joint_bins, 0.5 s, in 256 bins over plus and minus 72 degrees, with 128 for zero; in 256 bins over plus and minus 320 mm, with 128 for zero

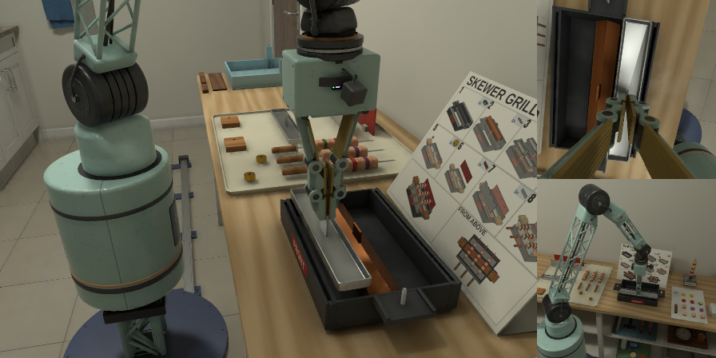R joints 50 20 124 0 36 41, 405 -441 123, 0 0 -100, -100 1 0, 3. Torso joints 16. Base. Camera 206 -1027 482, 16 88 -45, 98 -20 -3

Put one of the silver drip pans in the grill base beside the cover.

128 134 131 128 118 128 0 128 128 128 128
